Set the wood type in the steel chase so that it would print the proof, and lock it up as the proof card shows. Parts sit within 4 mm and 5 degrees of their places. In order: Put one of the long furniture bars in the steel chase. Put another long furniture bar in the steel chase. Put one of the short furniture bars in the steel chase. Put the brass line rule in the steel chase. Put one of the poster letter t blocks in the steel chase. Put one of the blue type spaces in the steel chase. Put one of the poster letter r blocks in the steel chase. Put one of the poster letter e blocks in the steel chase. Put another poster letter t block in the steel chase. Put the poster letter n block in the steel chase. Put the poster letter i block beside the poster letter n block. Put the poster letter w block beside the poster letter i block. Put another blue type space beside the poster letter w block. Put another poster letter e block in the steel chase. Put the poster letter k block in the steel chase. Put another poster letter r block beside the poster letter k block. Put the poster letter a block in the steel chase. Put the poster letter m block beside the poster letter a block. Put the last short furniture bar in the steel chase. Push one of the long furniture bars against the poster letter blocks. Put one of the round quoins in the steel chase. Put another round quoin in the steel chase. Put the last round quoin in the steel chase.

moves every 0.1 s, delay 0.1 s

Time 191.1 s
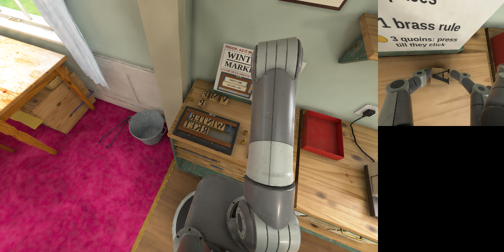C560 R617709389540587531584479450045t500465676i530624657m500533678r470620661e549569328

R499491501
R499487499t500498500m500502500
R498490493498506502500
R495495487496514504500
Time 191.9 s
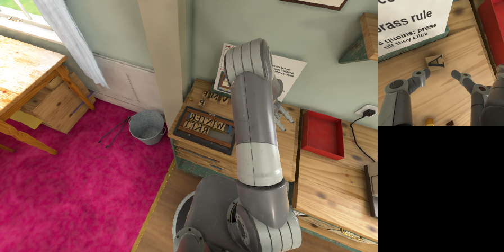C560 R613703380534594504555484418049t500463676i530625657m500535678r470620661e532573330

R499497492497539514500
R502497497498539514500
R505497503501539515500
R507497508503539515500
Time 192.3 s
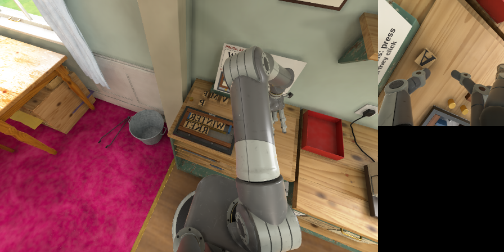C560 R613702378507599489495490401049t500463676i530625657m500535678r470620661e539581334

R509498513505538513500
R510498517507536512500
R509498517507529509500
R508498515506521506500
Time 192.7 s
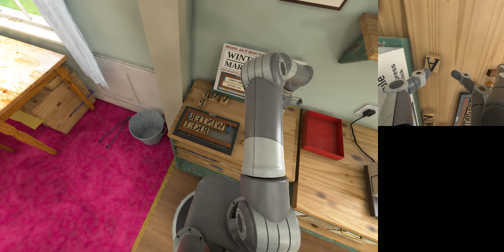C560 R616701385490599498453493412049t500463676i530625657m500535678r470620661e552585336

R504499509504511503500
R502500503
hold
R500500500500500500500
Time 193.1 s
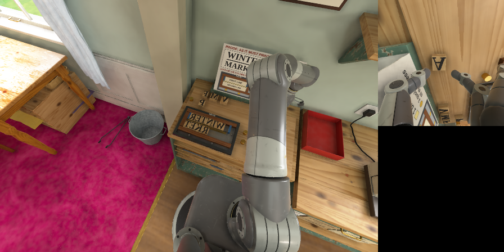C560 R617700388487599502445495417049t500463676i530625657m500535678r470620661e554586336

hold
R499500499t500501500m500499500
R494501492497494498500t500503499i500497502m500496499r500503497
R487501485493487495500t500502500i500501500m500498500r500505495
R481501489489479491500r500505496
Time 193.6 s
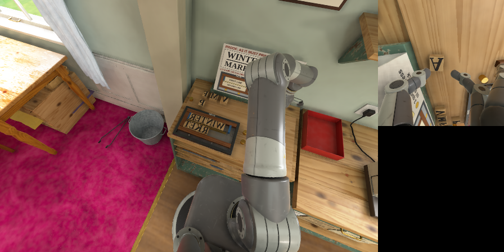C560 R613701383493600494456491411045t500464676i530623658m500533678r470619662e550585336

R481502497486473488500r500508493
R487503508488475489500r500505496
R494503515492482491500r500504497
R499507511495491494500
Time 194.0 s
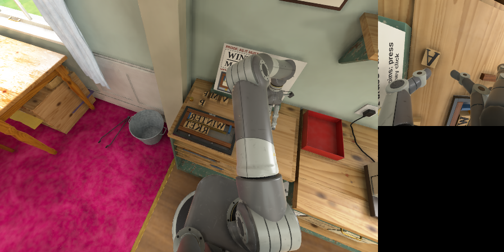C560 R610702386510597480483482403045t500465676i530625657m500533678r470624657e538591338

R500513504498497498500
R500514500
R500511500
R500508500
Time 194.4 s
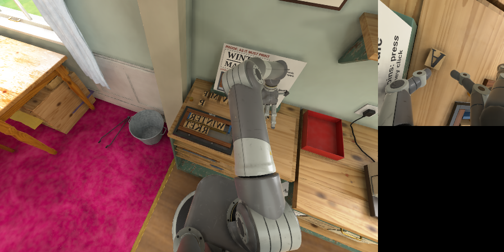C560 R609707387513597479486480403045t500465676i530625657m500533678r470624658e538595340

R500506500
R502503497
R504501495
R506500492
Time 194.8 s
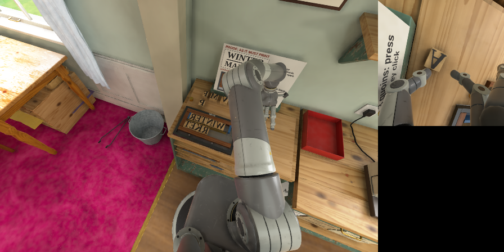C560 R610709386513597479486481403045t500465676i530625657m500533678r470624658e539596340

R508499490
R509499489
R509500489
R507500490
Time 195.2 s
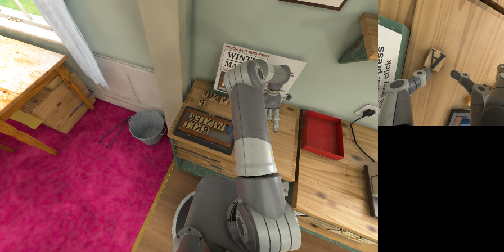C560 R614709381512597479486481403045t500465676i530625657m500533678r470624658e540594339

R505500493
R502498497
R500495500
R500490501
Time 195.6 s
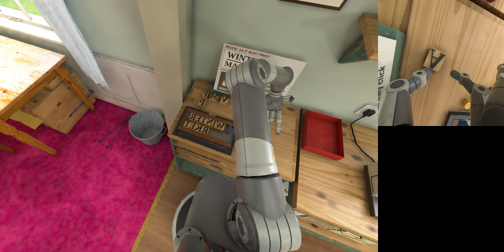C560 R615708380513597479486481403045t500465676i530625657m500533678r470624658e540593339

R500486499t500498500m500502500
R501489493502505501500
R502494487505511503500
R509495490508519505500
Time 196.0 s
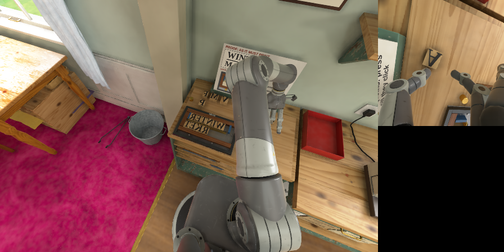C560 R615703377509598482478484404048t500463676i530625657m500535678r470624658e541587337

R516494499510524506500
R519494510509522506500
R517496516507516504500
R510498512504509502500
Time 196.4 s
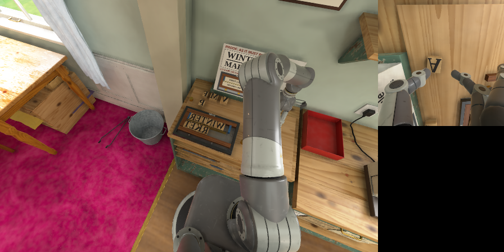C560 R623701381497600494448494415048t500463676i530625657m500535678r470624658e550587337

R504499505502503500500
hold
hold
R500509500
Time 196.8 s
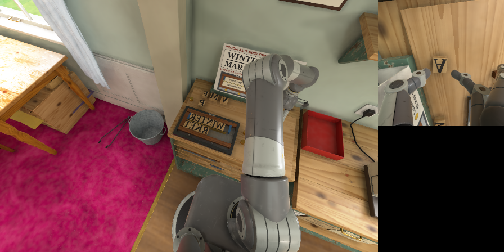C560 R623701382497600495447495415048t500463676i530625657m500535678r470624658e552587337

R501518499
R501520499500499500500
R501517500
R500513500
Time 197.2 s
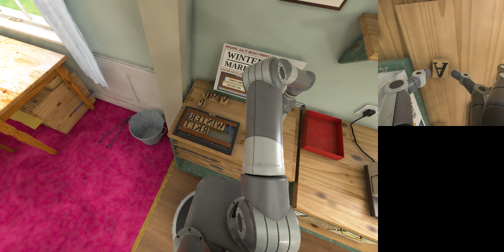C560 R624710381497600495448494415048t500463676i530625657m500535678r470624658e553591338

R500509500t500501500m500499500
R500505500t500503499i500497503m500496499r500499501
R500503500t500503500i500500501m500497500r500501499
Rt500503499i500498502m500497499r500499500
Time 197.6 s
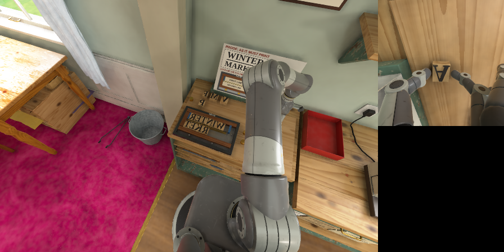C560 R624712381497600495448494415044t500465676i530624657m500532678r470624658e553593339

Rt500501500i500501499m500500501r500501499
Rt500504500m500496500
Rt500504500m500496500
Rt500504500m500494500
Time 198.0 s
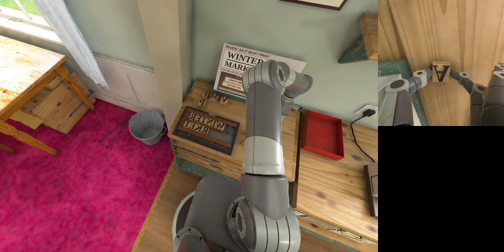C560 R624712381497600495448495415039t500468676i530622659m500530678r470622659e553593339

Rt500501500m500498500
Ri500500499m500497499r500500499
Ri500499501r500499501
Ri500499501r500498501
hold
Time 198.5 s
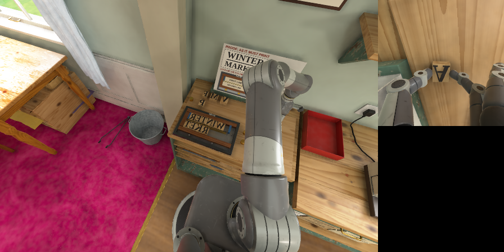C560 R624712381497600495448495415039t500467676i530620661m500530678r470619662e553593339

hold
R500497500t500502499i500499500r500497503
R500493500
R500489500
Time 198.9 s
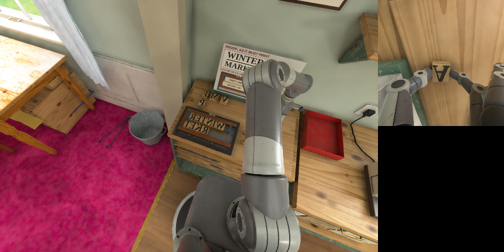C560 R624710381497600495448495415039t500467676i530619662m500530678r470618663e553592338

R500486499i500497502r500500499
R500485499
R499485500500499500500
R494488499500491500500
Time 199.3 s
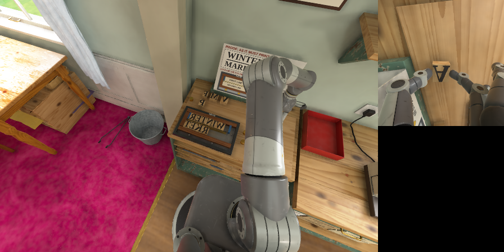C560 R623704381497600496449495414039t500467675i530616663m500530678r470614666e552588337

R488493497500482500500
R482495494500471500500
R476496492499462500500
R472496492499457500500
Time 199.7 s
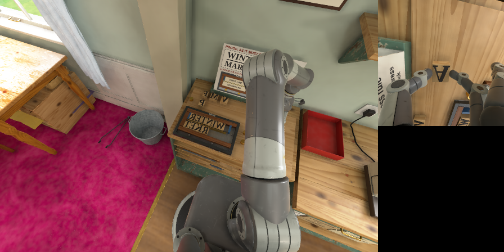C560 R616702379500600495489495401039t500467675i530616664m500530678r470613666e548580334

R472496492500455500500
R471496491500455501500
R471496491499455501500
R472497491499455500500
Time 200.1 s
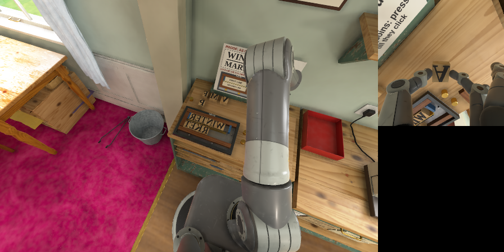C560 R602700375503600496563495423039t500467675i530616664m500530678r470613666e545567328

R472498491500455500500
R471498491500455500500
R472498491499455500500
R472498491499456501500
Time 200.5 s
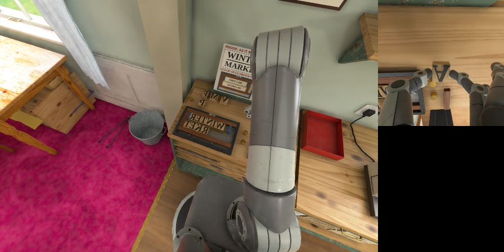C560 R589699371506600499598494482039t500467675i530616664m500530678r470613666e544558320

R472499491499455501500
R472499491500455501500
R471499491500455501500
R472499491500455501500
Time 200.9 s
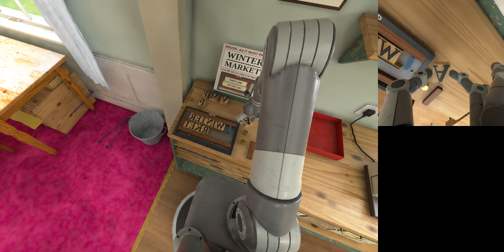C560 R578699368505600502590495543039t500468675i530616664m500530678r470613666e547550314

R472500491500455501500
R472501491500456500500
R472501491500456500500
R472501491499455501500
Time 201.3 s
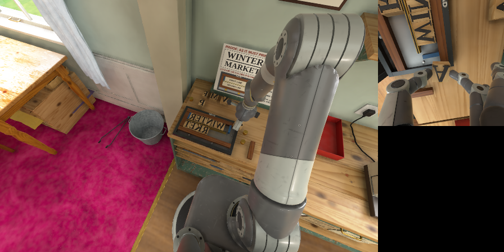C560 R564699363502600505533495594039t500468675i530616664m500530678r470613666e551546309

R473501491499454501500
R473501491500455501500
R472501492500455501500
R471502491500455500500
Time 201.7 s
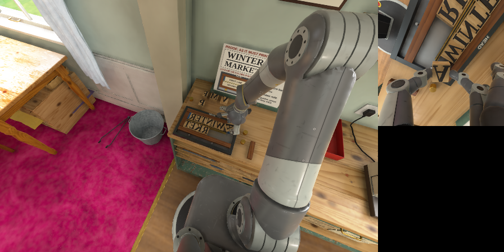C560 R552700360498600505471495596039t500468675i530616664m500530678r470613666e554545307

R472503491500455500500
R473503492500457501500
R475504492500460501500
R481504494500468501500
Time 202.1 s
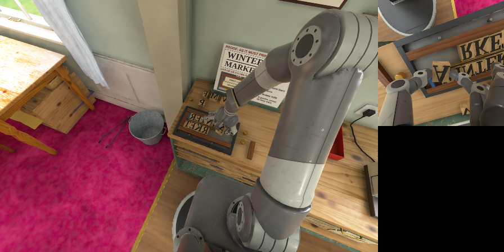C560 R540701356496600503418495557039t500467675i530616664m500530678r470613666e556546308

R486504496500478500500
R493502498500489500500
hold
R500500500
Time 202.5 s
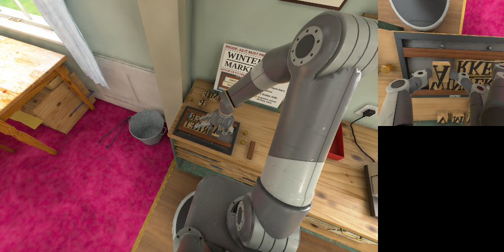C560 R537702355495600502408495538039t500468675i530616664m500530678r470613666e557547309

R500500500500500500500
R500501500
R500504499
R500507499500501500500
